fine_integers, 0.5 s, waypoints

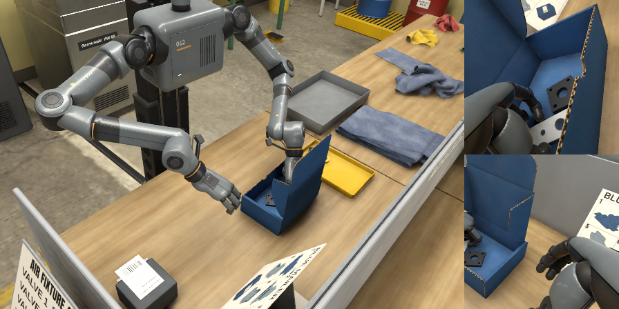R 519 -227 979, -10 34 -94, 96 27 -1, 53, tips 17 12 123, 27 81 125, 6 81 125, -16 81 121. L 552 63 829, 0 -1 -100, -79 62 -1, 18, tips 18 -22 108, 26 -69 109, 6 -45 63, -14 -43 56. Base. Camera 1058 -769 1804, -53 55 -65, 69 72 5
51916,-22671,97893,-17177,-22575,-3045,5279,1705,1188,12346,2667,8116,12472,560,8119,12455,-1563,8086,12076,55162,6261,82923,13735,-28239,141,1805,1752,-2231,10776,2595,-6885,10940,560,-4487,6324,-1359,-4315,5619,0,0,0

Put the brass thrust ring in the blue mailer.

51929,-22714,97909,-17179,-22579,-3046,5254,1702,1153,12342,2651,8112,12474,560,8155,12470,-1584,8141,12036,52820,7525,90676,13912,-28196,104,4098,1744,-627,11805,2734,-8544,11933,560,-4345,7314,-1343,-4108,6441,4,3,8
